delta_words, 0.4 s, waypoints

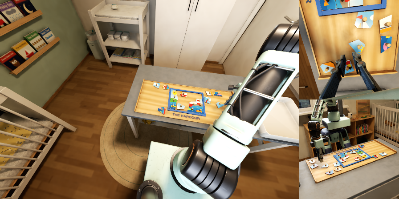R 557 656 390, -1 100 0, 2 0 100, 24. Base. Camera 727, 0 83 56, 100 0 0

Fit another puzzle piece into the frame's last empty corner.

R right 55 down 10 near 23 ccw 1 B500500500
